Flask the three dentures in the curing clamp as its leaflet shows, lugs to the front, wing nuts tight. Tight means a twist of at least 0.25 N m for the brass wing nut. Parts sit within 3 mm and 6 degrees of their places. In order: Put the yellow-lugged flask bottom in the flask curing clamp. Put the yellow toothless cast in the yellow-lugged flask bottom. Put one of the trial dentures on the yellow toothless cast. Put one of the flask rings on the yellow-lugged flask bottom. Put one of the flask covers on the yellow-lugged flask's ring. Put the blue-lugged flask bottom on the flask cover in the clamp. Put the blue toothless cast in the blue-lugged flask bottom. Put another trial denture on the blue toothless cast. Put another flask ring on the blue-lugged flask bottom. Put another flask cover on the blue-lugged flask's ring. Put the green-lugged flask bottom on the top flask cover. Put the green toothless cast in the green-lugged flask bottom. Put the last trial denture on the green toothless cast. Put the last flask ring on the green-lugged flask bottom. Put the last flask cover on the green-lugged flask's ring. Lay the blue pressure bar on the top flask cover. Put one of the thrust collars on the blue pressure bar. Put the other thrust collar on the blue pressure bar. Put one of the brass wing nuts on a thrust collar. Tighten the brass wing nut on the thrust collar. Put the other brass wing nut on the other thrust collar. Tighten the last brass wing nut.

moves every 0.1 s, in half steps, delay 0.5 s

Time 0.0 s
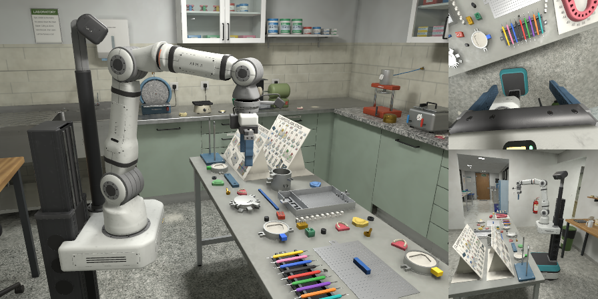C518 R519577476500600501506501400110e434515511

hold
R500494500
R500482500e500482500
R500464500e500464500
R500452500e500456500
R500450500e500458500
R500454500e500458500
R500458500e500458500
R500462500e500458500
R500472500e500458500
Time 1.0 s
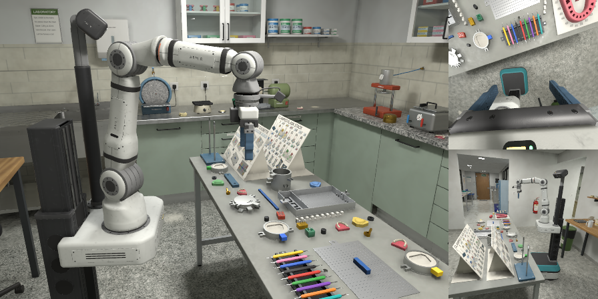C518 R519571476500600501506501400110e434511511

hold
R500498500
hold
hold
hold
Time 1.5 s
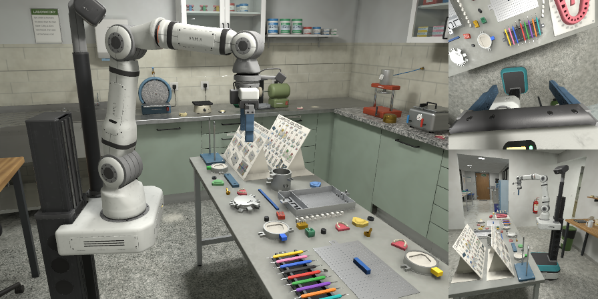C518 R519560476500600501506501400110e434500511

B501500499
B504500492
B509500479
B516499462
R501500498 B522499445
R501500498 B527498429
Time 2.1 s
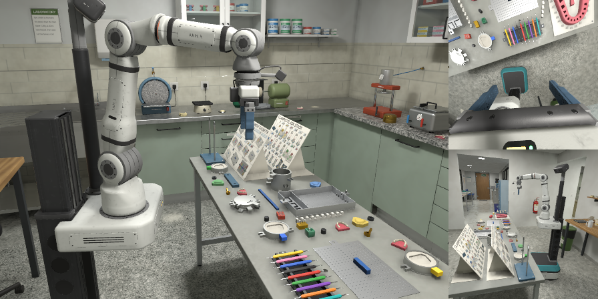C518 R519559476500600501506501400110e434497511

R501500498 B532498417
B535496405
R501502496 B535496398
B535495391
R494496501 B537491397
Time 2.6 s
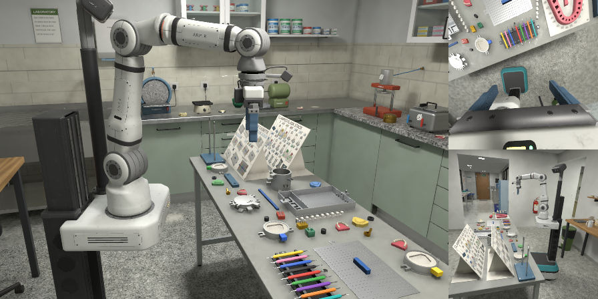C518 R522559468500600501500501400110e439497509

B535491410
B526495423
R492490517 B524491442
B520485472
B513486483
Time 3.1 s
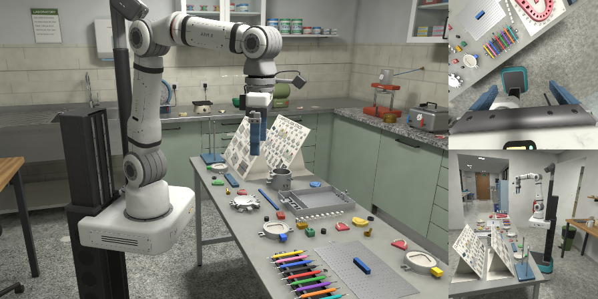C518 R523558441500600500474500403110e454497500

R498496509 B506487493
R497494513 B503485507
B504485517
R503502495 B507485531
R504500501 B510485548
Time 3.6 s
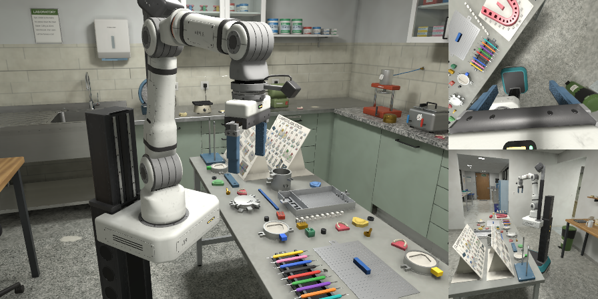C518 R516559412500600501450501413110e464497490

B513486565
R502500500 B516487584
B518488601
R503500504 B521489616
R500500502500498500500 B523491627
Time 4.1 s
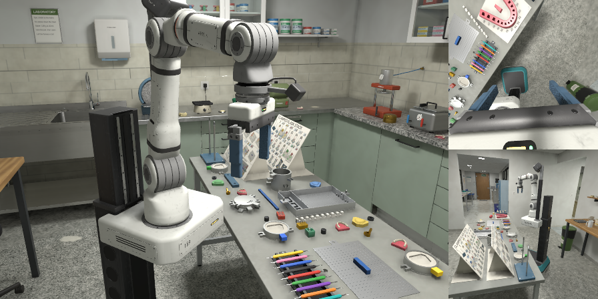C518 R518559411500600501450501414110e467497488

B525493636
R504500502 B525494641
B526496645
B527500642
B526500636
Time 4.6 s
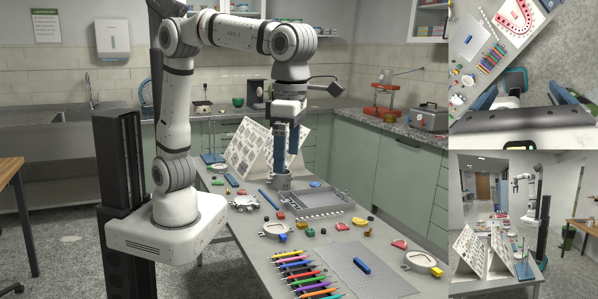C518 R539559419500600501462501407110e477497488

B522499629
B522503612
B521508588
B517505574
R494498490 B513505562
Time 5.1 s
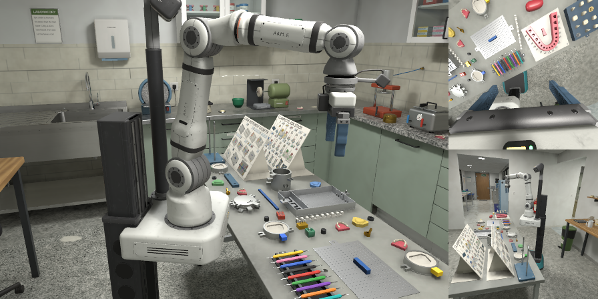C518 R572559445500600501492501400110e493497492

B510509539
R503502506500502500500 B505510523
hold
R495498490
hold
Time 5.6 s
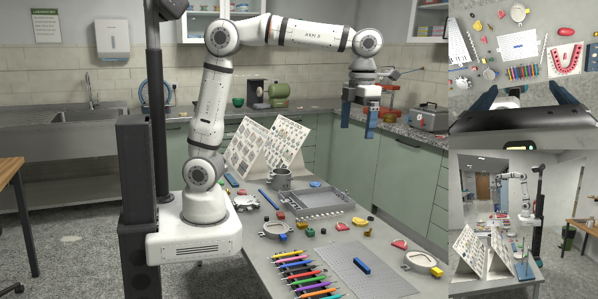C518 R595559480499600500523501403110e504497500

hold
hold
hold
hold
R500500500
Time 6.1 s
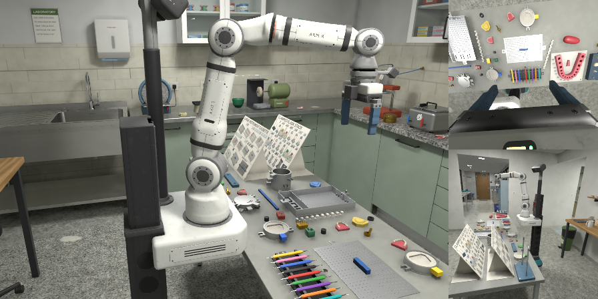C518 R598559486500600501528501404110e507497502

hold
hold
R514522500500490500490 B500500500
R533546500500478500500
R553574498500468500500
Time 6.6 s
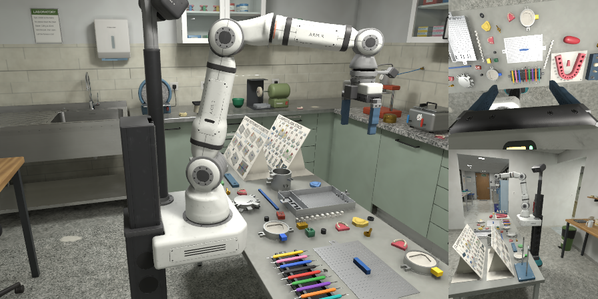C518 R598559487500600501528501404110e507497502

R563590497500460500500
R568598498500456500500
R570600497498454499500
R570600497499454497500
R569600499501454498500
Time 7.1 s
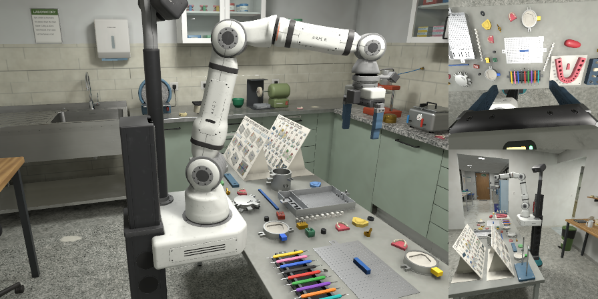C518 R601563487500600501536501407109e510497501

R569600499500454500500
R572602498498454499500
R572602498499454497500
R570600497499454497500
R569600496499456497500
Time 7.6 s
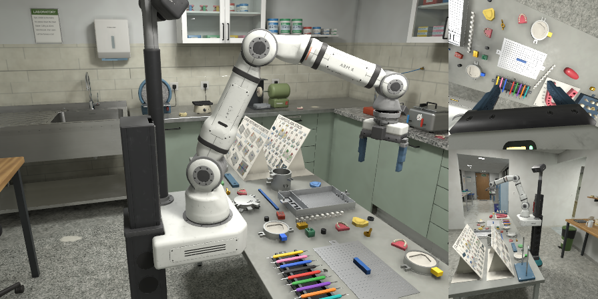C518 R619589486499600501569501428100e532504499

R570600497501456498500
R570600497500454500500
R570600497498454499500
R570602497499454497500
R569600496499456497500
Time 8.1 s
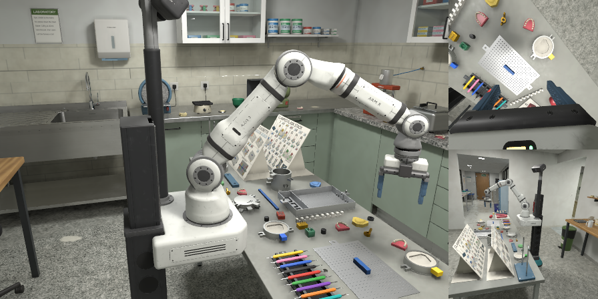C518 R638616486499600500593501463100e555519497

R564592496499458497500
R556580498501464498500
R539558499500474500500
R525536497498484499500
R513514499499492497500
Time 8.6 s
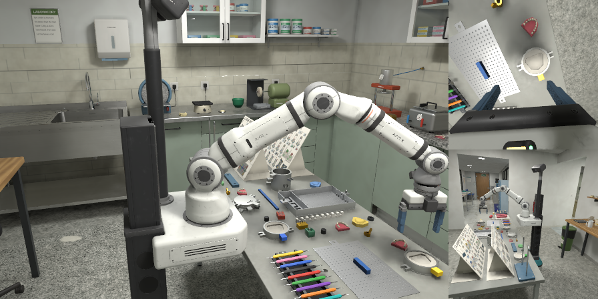C518 R657643486499600500600501504100e575543495

hold
R500500500
hold
hold
hold
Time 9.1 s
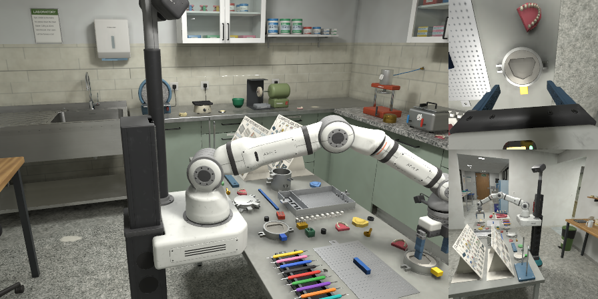C518 R669662485499600500595501532100e586565495

R502510485500502500460
R504524472500504500460
R504534467500504500460
R505532473500504500460
R502534485500502500460
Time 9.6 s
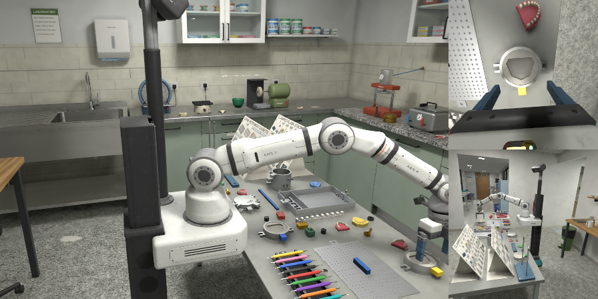C518 R670663485500600500594500533100e586566495

R500536496500500500463
R499530502
R499520502
hold
hold
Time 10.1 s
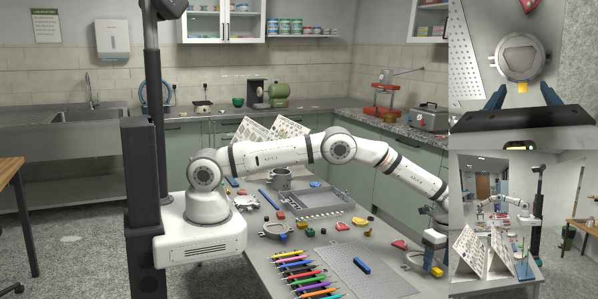C518 R671670479500600500595500531067e587572491

R500498500498500499465
hold
hold
hold
hold
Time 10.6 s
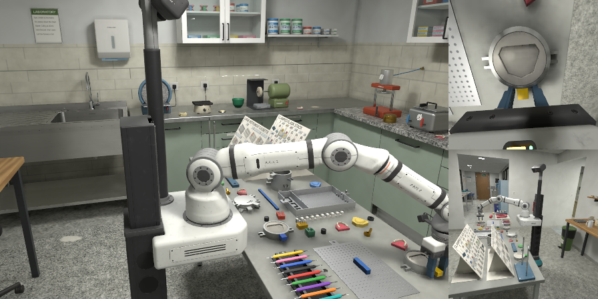C518 R671676479500600500595500531035e588577491

hold
R500474500
R497448501500504500500
R486422503503516499500
R471408505503532499500
R452392508502550501500
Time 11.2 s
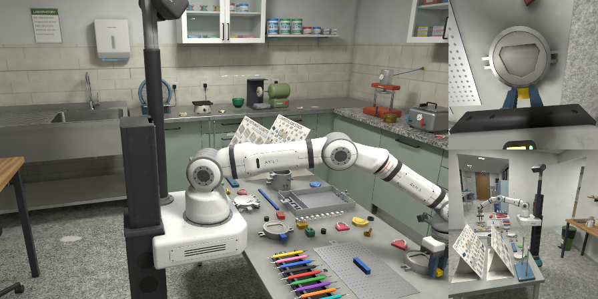C518 R671676479500600499595500531022e588577491

R436384511502564501500
R426382512502570501500
R424384511502570501500
R424384511503570499500
R426384512503570499500
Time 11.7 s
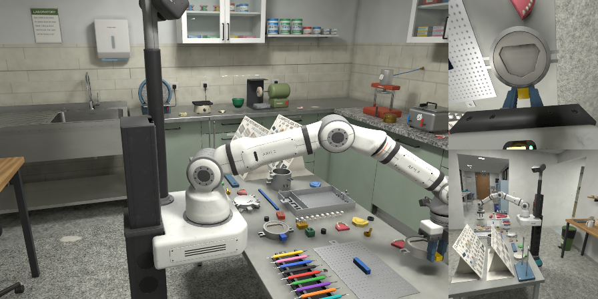C518 R667659479501600499599499514022e585563492

R426382512502572501500
R426384512502570501500
R430392513503566499500
R436402511503560499500
R454426509502546501500
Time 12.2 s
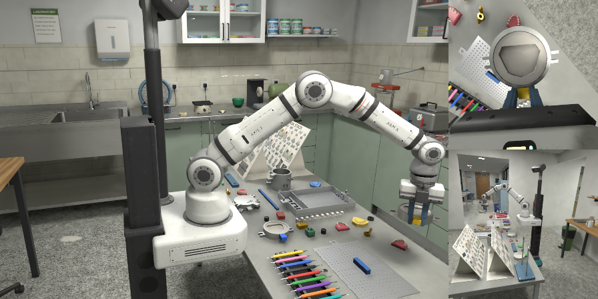C518 R647629482501600499588499452022e567532494

R472452506502528501500
R488476504503514499500
hold
hold
hold
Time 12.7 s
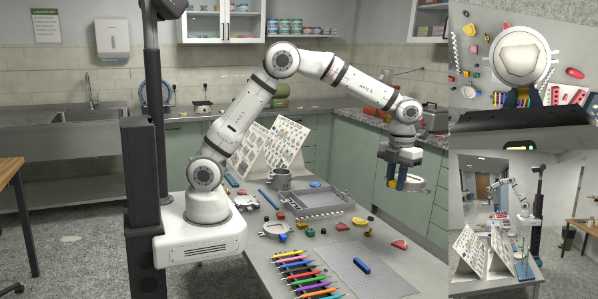C518 R629602485500600499546499411022e545512497

hold
R500496500499500497500 B499500505
B497500514
B494500528
R496496502 B491500542
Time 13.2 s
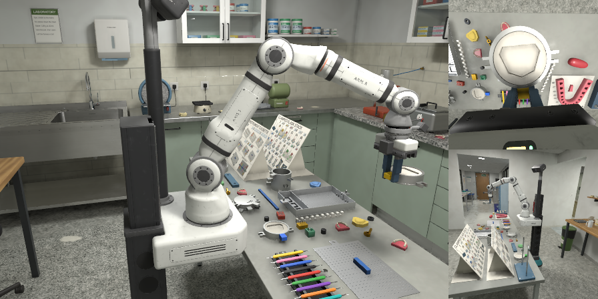C518 R627597486500600500537500407022e540509498

B489501554
R499498502 B488501567
R502498501 B486502581
B484502593
R499496502 B483503605
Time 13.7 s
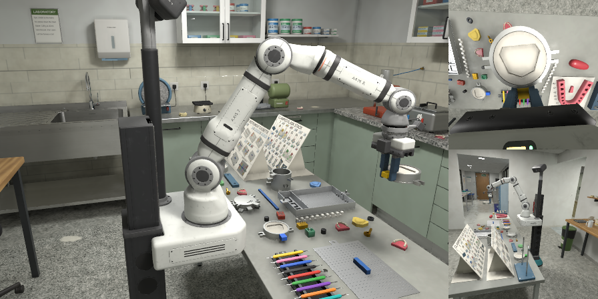C518 R626597490500600500540500408022e539509499

R497496503501498499500 B482504616
B481505624
B481506629
B481507634
B482509636
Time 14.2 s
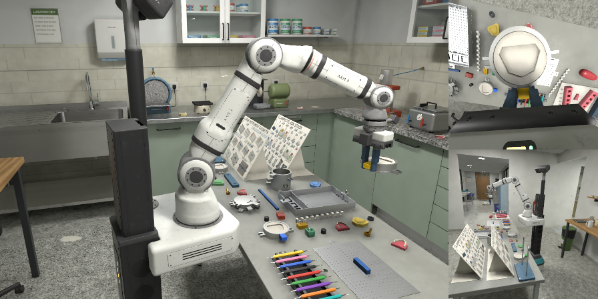C518 R619598511500600500555500416022e532509505

R499498503 B484510634
B485511634
B488513629
B489513619
B491514609
